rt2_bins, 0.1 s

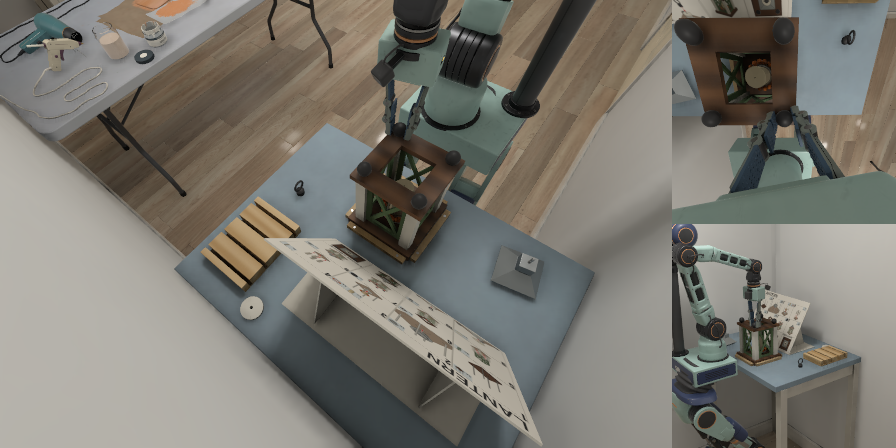R 265 -12 219, 1 0 -100, 26 -97 0, 26. Base. Camera 692 203 698, -33 -33 -88, -63 78 -6

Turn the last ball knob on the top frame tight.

0 128 127 128 128 128 172 179 128 128 128
